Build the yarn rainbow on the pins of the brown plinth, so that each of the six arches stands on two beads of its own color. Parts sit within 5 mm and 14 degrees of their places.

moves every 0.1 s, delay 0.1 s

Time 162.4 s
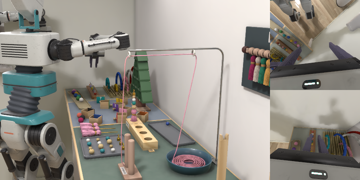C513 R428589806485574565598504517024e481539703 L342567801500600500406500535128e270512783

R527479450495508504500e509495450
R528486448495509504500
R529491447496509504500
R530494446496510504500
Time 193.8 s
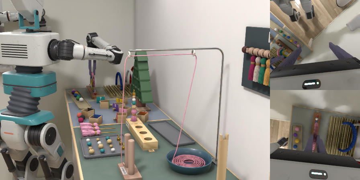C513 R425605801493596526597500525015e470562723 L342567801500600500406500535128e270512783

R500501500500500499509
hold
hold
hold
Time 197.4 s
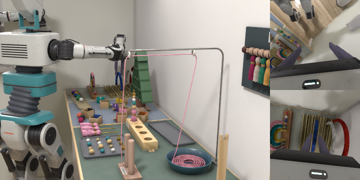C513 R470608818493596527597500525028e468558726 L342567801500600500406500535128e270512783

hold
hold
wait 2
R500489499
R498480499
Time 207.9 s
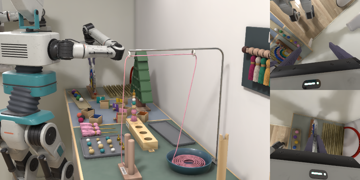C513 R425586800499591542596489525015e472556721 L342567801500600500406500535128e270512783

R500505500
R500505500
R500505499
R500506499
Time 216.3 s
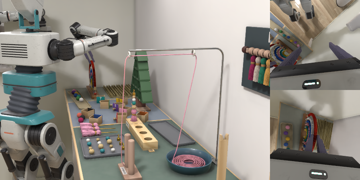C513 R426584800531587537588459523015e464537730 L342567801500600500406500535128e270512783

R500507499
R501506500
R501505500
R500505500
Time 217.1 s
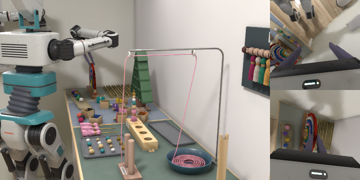C513 R426588800531587537588459523015e464539730 L342567801500600500406500535128e270512783

hold
hold
hold
hold
hold
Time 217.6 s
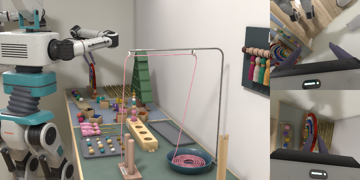C513 R426588800531587537588459523024e464539730 L342567801500600500406500535128e270512783

hold
R495491498
R489482497500500500526
R481480495e489476505
R474481494e484467506
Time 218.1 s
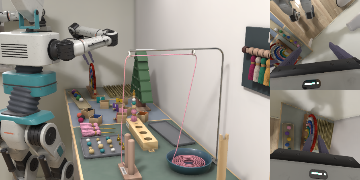C513 R421582799531587537588459523024e461534732 L342567801500600500406500535128e270512783

R470481492e481469507
R470481492e480471506
R477485494e483475503
R485490496e489484501
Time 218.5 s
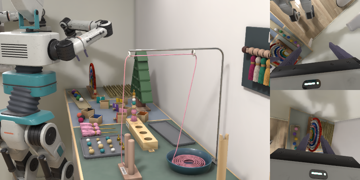C513 R410575796532587537588458523050e455523734 L342567801500600500406500535128e270512783

R493496498
hold
hold
hold
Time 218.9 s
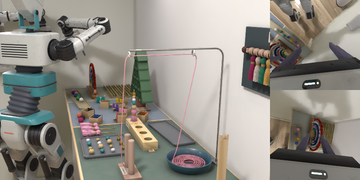C513 R407573795532587537588459523050e452519735 L342567801500600500406500535128e270512783

hold
hold
hold
hold
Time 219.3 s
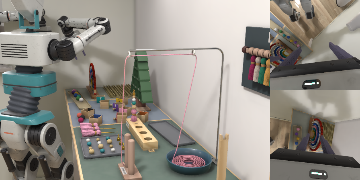C513 R407573795531587537588459523050e452519735 L342567801500600500406500535128e270512783

hold
hold
hold
hold
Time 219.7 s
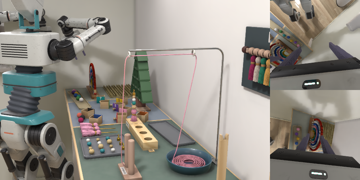C513 R407573795531587537588459523050e452519735 L342567801500600500406500535128e270512783

done
